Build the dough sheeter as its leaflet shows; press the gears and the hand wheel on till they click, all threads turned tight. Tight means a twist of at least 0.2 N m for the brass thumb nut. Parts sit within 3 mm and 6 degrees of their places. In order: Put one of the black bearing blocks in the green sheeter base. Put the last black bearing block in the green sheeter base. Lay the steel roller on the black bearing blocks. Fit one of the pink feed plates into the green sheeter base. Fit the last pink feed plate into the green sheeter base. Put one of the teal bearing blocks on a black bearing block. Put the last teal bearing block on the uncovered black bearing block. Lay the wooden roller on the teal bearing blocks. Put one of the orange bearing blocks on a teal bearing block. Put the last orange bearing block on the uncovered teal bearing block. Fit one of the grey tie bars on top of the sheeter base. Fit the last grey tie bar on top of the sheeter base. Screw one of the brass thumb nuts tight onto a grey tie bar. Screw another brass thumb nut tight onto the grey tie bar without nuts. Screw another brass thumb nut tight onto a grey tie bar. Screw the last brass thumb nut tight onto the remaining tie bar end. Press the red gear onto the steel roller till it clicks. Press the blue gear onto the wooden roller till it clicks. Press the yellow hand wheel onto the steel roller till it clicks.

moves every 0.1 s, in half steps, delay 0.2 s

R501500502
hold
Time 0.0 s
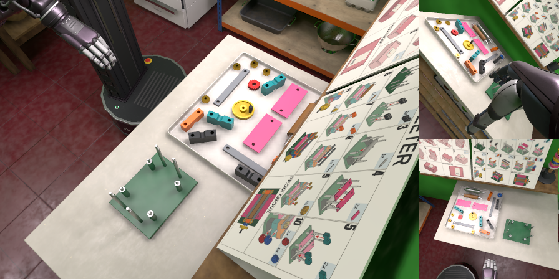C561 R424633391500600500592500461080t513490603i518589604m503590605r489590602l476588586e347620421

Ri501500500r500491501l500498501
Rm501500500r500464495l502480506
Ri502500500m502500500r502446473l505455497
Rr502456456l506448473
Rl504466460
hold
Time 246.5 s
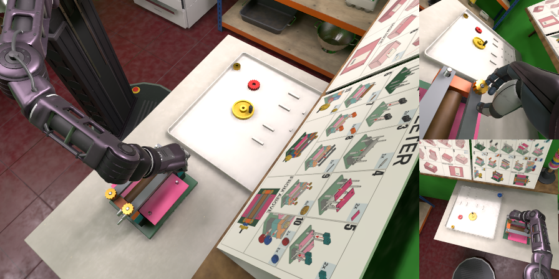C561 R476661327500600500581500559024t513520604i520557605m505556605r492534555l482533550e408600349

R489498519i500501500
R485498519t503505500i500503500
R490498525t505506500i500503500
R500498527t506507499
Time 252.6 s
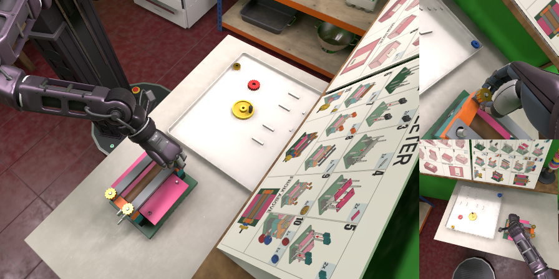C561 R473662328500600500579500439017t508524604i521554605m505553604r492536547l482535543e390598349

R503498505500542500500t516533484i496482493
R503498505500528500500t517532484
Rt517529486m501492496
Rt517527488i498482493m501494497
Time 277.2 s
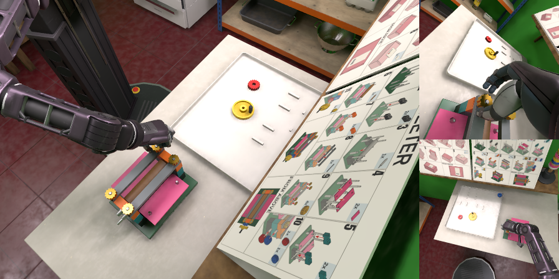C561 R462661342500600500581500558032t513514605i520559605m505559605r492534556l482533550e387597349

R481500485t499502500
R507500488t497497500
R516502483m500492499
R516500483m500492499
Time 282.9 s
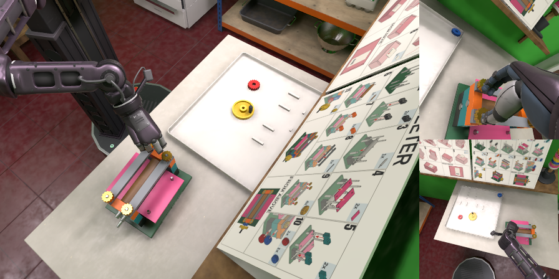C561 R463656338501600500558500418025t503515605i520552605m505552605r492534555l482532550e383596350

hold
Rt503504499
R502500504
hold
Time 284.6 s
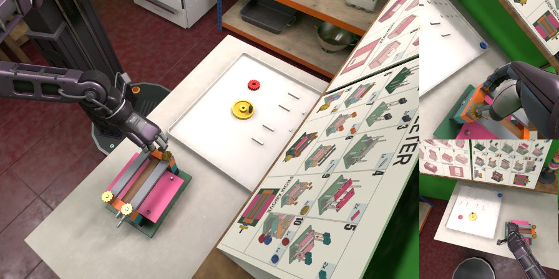C561 R460657339500600501590500456034t512516604i520563605m506563605r492534555l482532550e375592352

R494500505501462502500
R493500503501462502500
R493500503500460500500
R491500504498460501500
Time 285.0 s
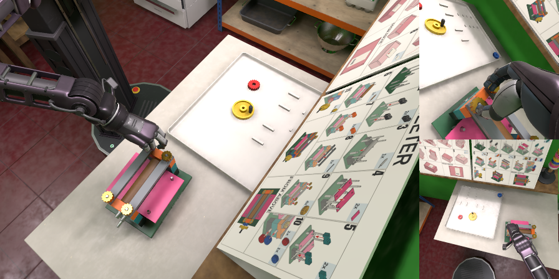C561 R459657339499600501598501482034t512516604i520563605m506563605r492534555l482532550e374591353

R491500504498460501500
R491500504498462501500
R494500505500462500500
R494502505500462500500
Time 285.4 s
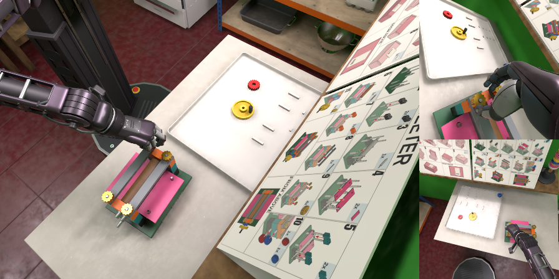C561 R457657340499600500599501511034t512516604i520563605m506563605r492534555l482532550e374592353

R494508505500466500500
R495514504500474500500
R499520503500486500500
R498522501498494501500
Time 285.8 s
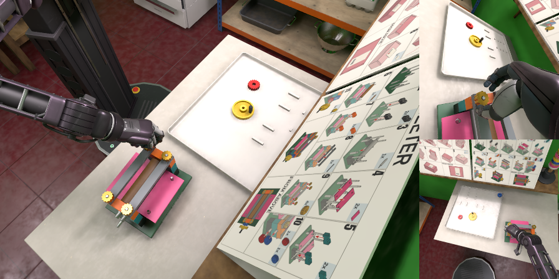C561 R455659340499600500595501532034t512516604i520563605m506563605r492534555l482532550e376593352

R500516500
R501506502
hold
hold
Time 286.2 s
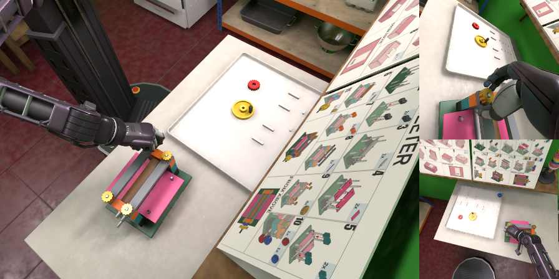C561 R455662340499600499594501533034t512516604i520563605m506563605r492534555l482532550e377594352

R503498501501502497500t500511500i500489500m500489500
R504496500t501510499i500496499m500496499
R504496500502502499500t500503500i500497500m500497500
Rt500502499i500498499m499497499
Rt502519494i499489498m499489497r500500498l500501499
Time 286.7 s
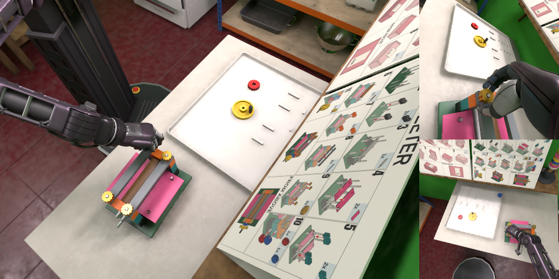C561 R456662340500600500595500532023t513522604i520557605m506558605r492534555l482532550e377594352

R501500502500502500500t504534485i498481494m499483493l501500498
R501500502500516500500t505539480i497480492m499481491r500500497
R501500502500530500500l501500498
R501498502498538501500t507539479i496480492m500481491r500500498l501500498
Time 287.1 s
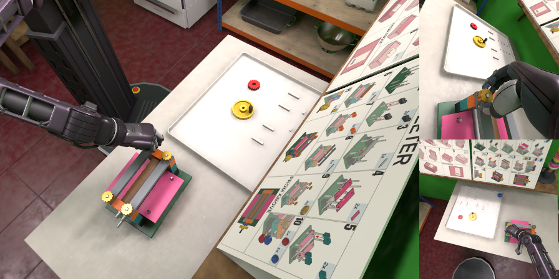C561 R456662340500600501595500531018t512523604i521554605m505555604r492534554l482533548e377593352

R502498499498542501500r500500498e482498504
R502500499500542500500r500500498l500500498
R501500502500540500500i499478491r500500498l500500498
R501498502500542500500
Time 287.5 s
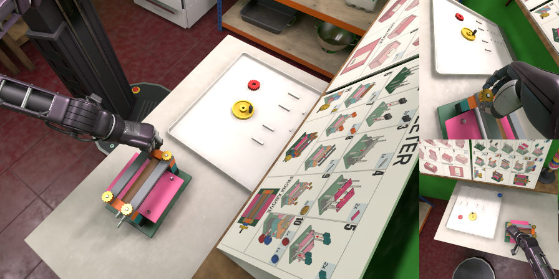C561 R456662340500600500600500505017t508524603i518555605m502553604r492534551l483533546e373593353

R502498504500542500500t512538479r500500498l500501498
R503498505500542500500
R503498505500540500500t513534482m503486493r500501498
R503498505500540500500t515531484m503487493l500501499
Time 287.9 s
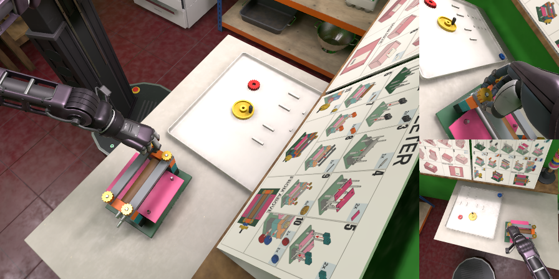C561 R456662339500600500597500478013t506527603i523554605m502551604r492534549l482533544e372591353

R503498505500542500500t516528487i493482493m502488495
R503498507500542500500t517525489i493483493m500489495r500501499
R503498510500540500500t517523491i495484494m499491496l500501500
R503498510501540502500t518522491
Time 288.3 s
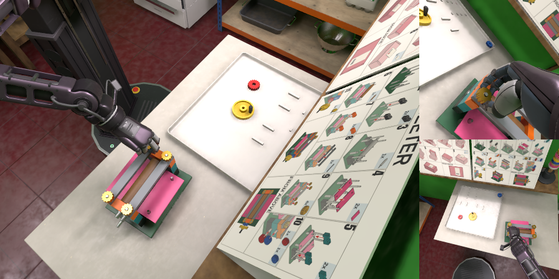C561 R456662339500600500586500448013t504527602i521554605m505552604r492535547l482534543e373592353

R503498510501542502500t519522491r499501500
R503498507500542500500t519523490m500491496
R503498507500538500500t520524490
R505498511500524500500t519525488i495482492
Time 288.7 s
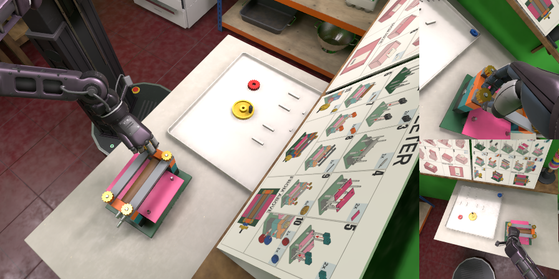C561 R455662339500600500568499427014t506526603i522554605m505551604r491536547l482535543e376593352

R508498512t519527487i495480492m499493497
hold
Rt518530484i499479491m499492496
Rt517530483m500497499
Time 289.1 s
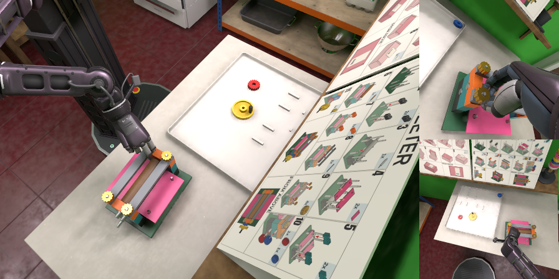C561 R454662338500600499560499420009t509529603i516555605m504546602r491536547l482535543e377594352

R515498513503500501500t510515494i500488496m501500500
Rt500499500i499500500m500503501
R515498513t500497500i498502500m500505501
Rt500495500i499503500m500506501
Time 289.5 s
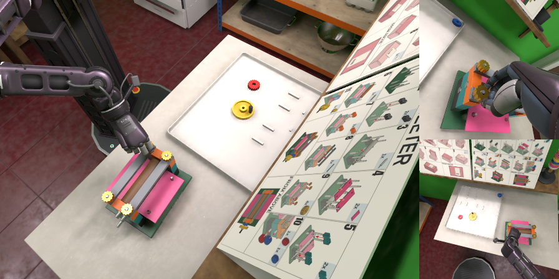C561 R454662338500600499559499419008t509529602i517556605m505544601r491536547l482535543e377594352

Rt502488501i499510500m500517503r500500501l500500501
Rt504478501i501519499m501530504r500499504l500500503
Rt503483502i503516500m501535504r500499503l500499503
Rt503490501i503505500m502522501r500498505l501498505
